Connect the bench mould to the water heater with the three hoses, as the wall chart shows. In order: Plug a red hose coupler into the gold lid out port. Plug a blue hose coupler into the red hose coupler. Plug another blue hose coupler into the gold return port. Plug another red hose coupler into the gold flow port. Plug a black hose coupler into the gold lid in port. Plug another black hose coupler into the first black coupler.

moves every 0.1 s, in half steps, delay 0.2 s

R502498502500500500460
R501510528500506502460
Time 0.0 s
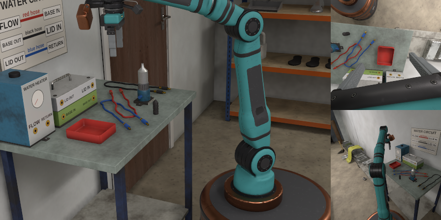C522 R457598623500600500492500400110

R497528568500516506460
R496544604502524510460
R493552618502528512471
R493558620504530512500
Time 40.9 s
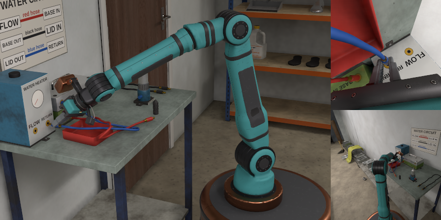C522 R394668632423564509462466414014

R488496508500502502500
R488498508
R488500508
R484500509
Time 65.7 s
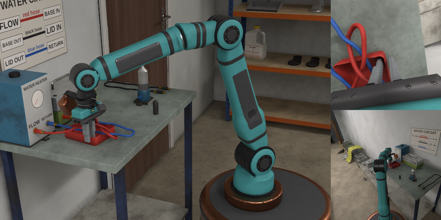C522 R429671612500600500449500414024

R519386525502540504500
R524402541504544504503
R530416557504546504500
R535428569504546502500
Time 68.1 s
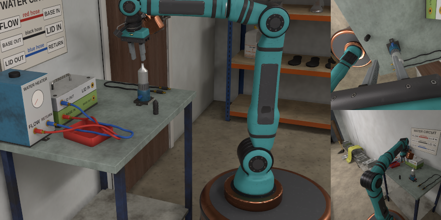C522 R471626699510598515415501553035

R548520608506544494500
R546524606504546494500
R544528602504546494500
R542534598504546494500
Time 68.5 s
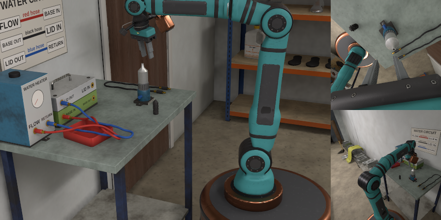C522 R479629718516598514433501574035

R542538594504546494500
R538544590504546494500
R535550581504546494500
R531556575504546494500
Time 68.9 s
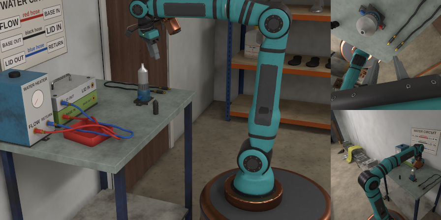C522 R487637737523597509461501592035

R529564567502546494500
R526570561502544494500
R520578551500544494500
R516584541500544494500
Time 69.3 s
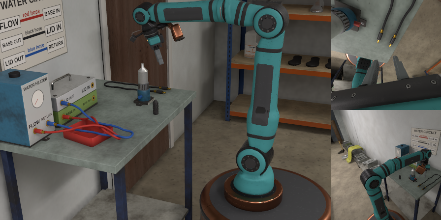C522 R492648749528596503488501599035

R511590530500542494500
R507588520500538496500
R506564510500526496500
R504534504500514498500
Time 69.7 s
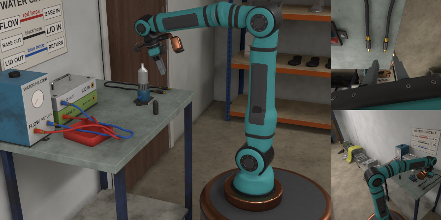C522 R494662755531595495512501599035

R502508500
hold
hold
hold
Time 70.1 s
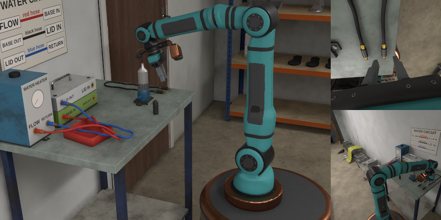C522 R495668756532594492521501598035

hold
R502498496
R502498494
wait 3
R500526498500500498500
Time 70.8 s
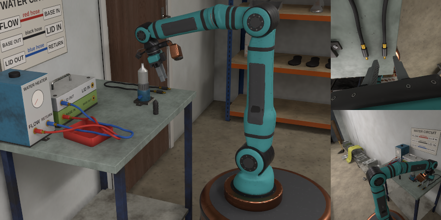C522 R495668756532594493520501598035

R500552496
R500560496502502496500
R502546496
R502528498
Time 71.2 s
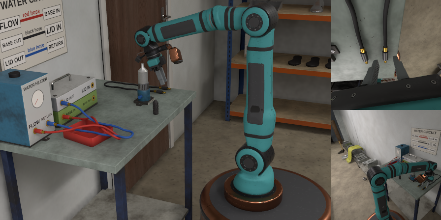C522 R494675756533594493521500598035

R502516498
hold
hold
hold
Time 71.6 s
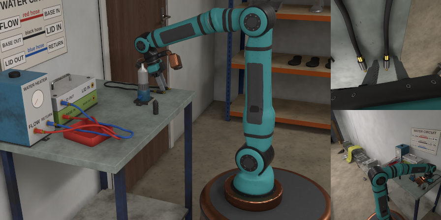C522 R494679755534594493521499598035

R502498500500500502465
hold
hold
hold
hold
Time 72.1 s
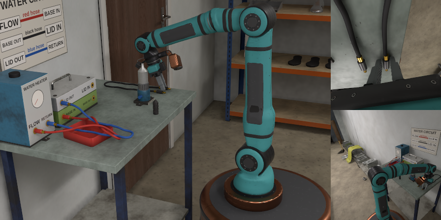C522 R494679756533594493521500598015

hold
R494466496502482498500
R484438493502466498500
R474422493504456498500
R468428497506456498500
